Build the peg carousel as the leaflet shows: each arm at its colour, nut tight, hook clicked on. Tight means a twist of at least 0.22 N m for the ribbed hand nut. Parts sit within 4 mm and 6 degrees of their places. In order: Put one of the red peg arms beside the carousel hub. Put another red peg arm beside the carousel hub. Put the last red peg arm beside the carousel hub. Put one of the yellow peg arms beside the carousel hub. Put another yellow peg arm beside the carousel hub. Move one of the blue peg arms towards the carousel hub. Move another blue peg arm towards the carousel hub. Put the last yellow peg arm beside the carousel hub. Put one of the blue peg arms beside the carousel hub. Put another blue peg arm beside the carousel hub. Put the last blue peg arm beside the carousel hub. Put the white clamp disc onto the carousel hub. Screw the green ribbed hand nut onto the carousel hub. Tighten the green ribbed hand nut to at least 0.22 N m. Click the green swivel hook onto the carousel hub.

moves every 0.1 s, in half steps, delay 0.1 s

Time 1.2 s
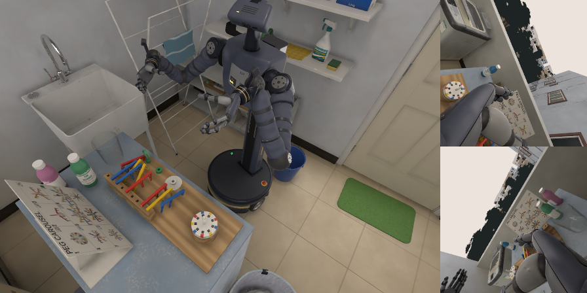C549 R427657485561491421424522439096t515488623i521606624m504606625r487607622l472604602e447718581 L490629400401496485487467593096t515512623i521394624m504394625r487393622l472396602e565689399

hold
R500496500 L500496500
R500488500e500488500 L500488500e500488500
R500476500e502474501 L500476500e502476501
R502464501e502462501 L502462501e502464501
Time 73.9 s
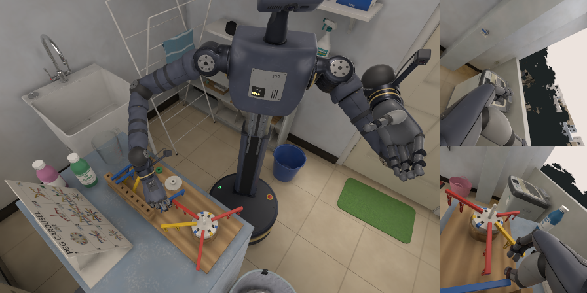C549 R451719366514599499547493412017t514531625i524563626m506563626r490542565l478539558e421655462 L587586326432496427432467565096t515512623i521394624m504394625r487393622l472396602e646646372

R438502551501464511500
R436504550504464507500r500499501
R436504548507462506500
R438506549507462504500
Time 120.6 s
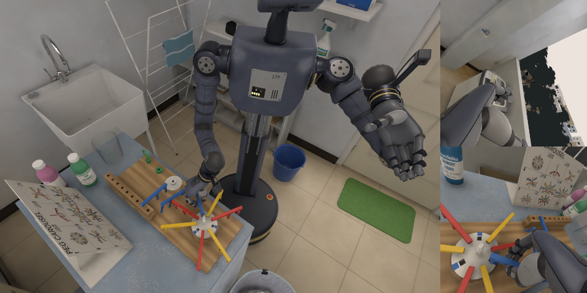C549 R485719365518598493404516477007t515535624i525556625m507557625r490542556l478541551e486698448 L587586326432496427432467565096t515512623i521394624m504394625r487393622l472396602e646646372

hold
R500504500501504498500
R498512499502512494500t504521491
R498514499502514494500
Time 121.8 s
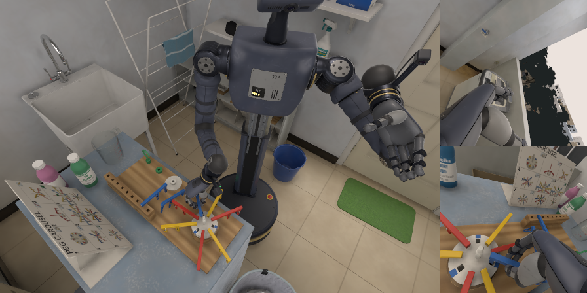C549 R485722365510598484402506481007t515535624i525556625m507557625r490543556l478541551e486698452 L587587326432496427432466565096t515512623i521394624m504394625r487393622l472396602e646646372

R503514518465498505500e462496566
R501514513473498499500e462494552
R502512507e482496526
R504508501e496500507
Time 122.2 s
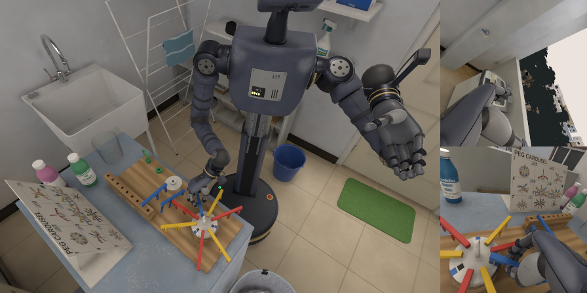C549 R486724367508594466402501479007t515535624i525556625m507557625r490543556l478541551e480698462 L587586327432496427432467565096t515512623i521394624m504394625r487393622l472396602e646646372

hold
hold
Rt505521492m498489494
hold
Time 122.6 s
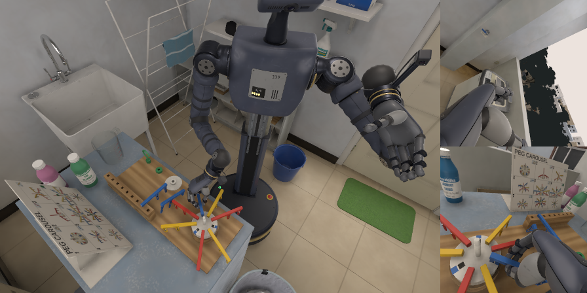C549 R486725367508594467402501479007t516535624i525556625m507557625r490543556l478541551e480698463 L587587326432496427432466565096t515512623i521394624m504394625r487393622l472396602e646646372

R500504500
R500512500
R500516500
R500516500
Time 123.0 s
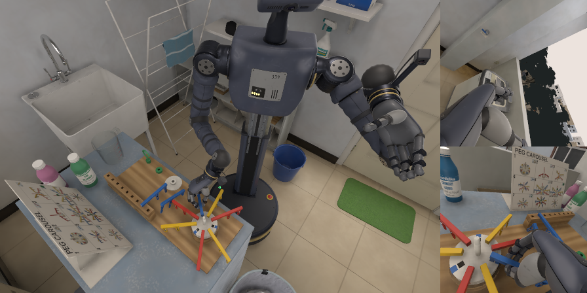C549 R486727367508594467402501479007t516535624i525556625m506557625r490543556l478541551e480698463 L587586326432496427432467565096t515512623i521394624m504394625r487393622l472396602e646646372

R499512502
R499506502
hold
hold
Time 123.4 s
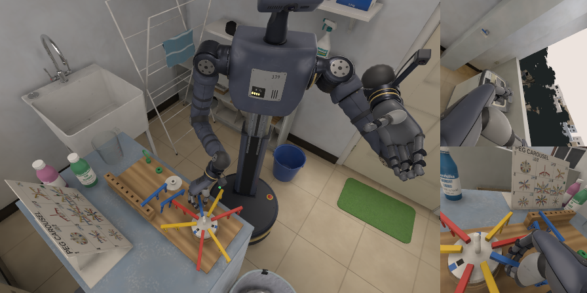C549 R486729367508594467402501479007t516535624i525556625m506557625r490543556l478541551e480698464 L587586327432496427432467565096t515512623i521394624m504394625r487393622l472396602e646646372

Rt502511497i498494498m500495498
R500500500498500499500t501500500i500500501m500499500
Rt500499500i500502500m500502500
R498498499498500499500t500498500i500503500m500503500
Rt500497499i500504499m500504499
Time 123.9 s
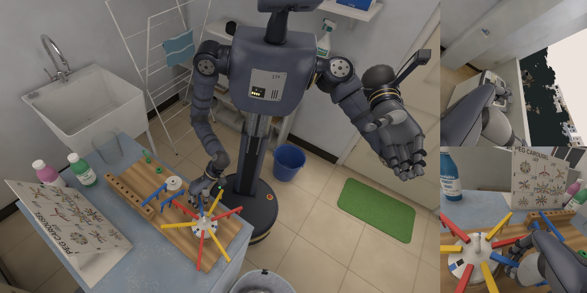C549 R486728367509594466402501479010t516533624i525558626m506558625r490543556l478541551e480698464 L587586327432496427432467565096t515512623i521394624m504394625r487393622l472396602e646646372

R500492500t500496500i500506500m500504500r500499502l500499501
R499474502500502500500t500497500m500504500r500499504l501497503
R491456502499506502500i499503500l500498505
R468460503503516505500r500499506l500499503
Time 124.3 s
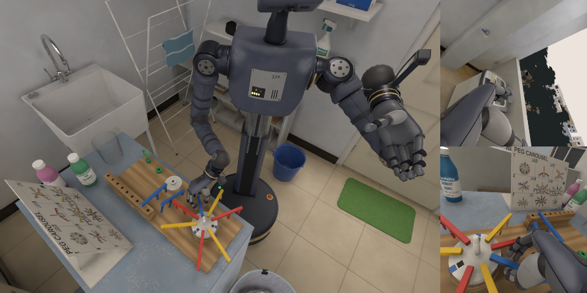C549 R486726367508593465402501480019t516530624i525564626m506563625r490542558l478540552e480698464 L587586326432496427432467565096t515512623i521394624m504394625r487393622l472396602e646646372

R446474507506528508500r500499505l500500502e499500475
R433484510506536508500r500499505l501500502e499500475
R426490510505538505500r500500502e500500477
R424492511503538503500r500500501l500500502e499500481
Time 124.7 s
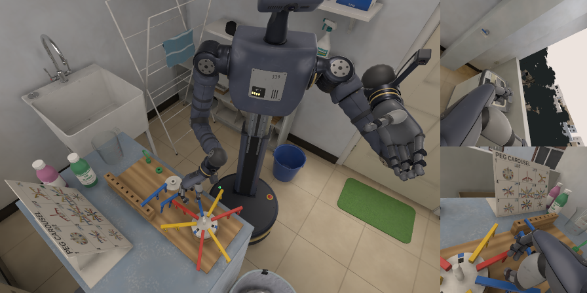C549 R475719368498594467400497498020t516529624i524565625m506564625r490540565l479539556e480698460 L587586327432496427432466565096t515512623i521394624m504394625r487393622l472396602e646646372

R421494513502538501500t499500501l500500502e495498482
R419496514499538498500e492498483
R417498514499538498500e491498481
R416500511501538496500l500500501e491496474
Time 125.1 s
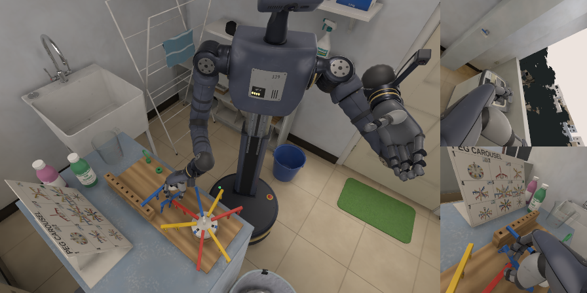C549 R458718371489595470403497526021t515529625i524565625m506564625r490540566l479539559e479697456 L587586327432496427432466565096t515512623i521394624m504394625r487393622l472396602e646646372

R418502512504536493500e488494468
R422504511507536491500e484494462
R426506510509534492500
R446510505508524494500
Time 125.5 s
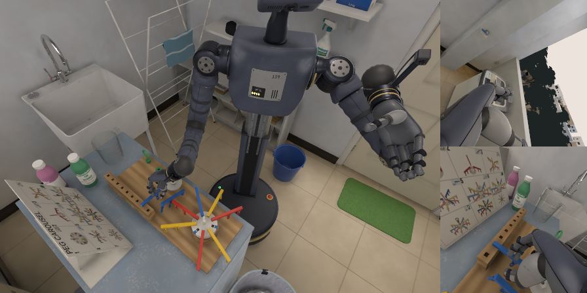C549 R440719374486596476414501551021t515529625i524565625m506564625r490540566l478539560e477696449 L587586327432496427432467565096t515512623i521394624m504394625r487393622l472396602e646646372

R470514504505514495500
R487522502
R498528501502502501500
R499528502
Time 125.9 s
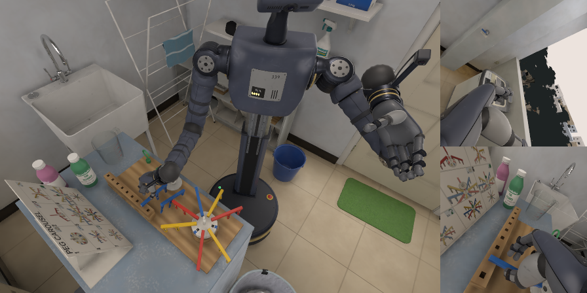C549 R432722375488597481421502561021t515529625i524565625m506564625r490540566l478539560e475695445 L587586326432496427432467565096t515512623i521394624m504394625r487393622l472396602e646646372

R500524500
R500522500
R500518500
R500510500
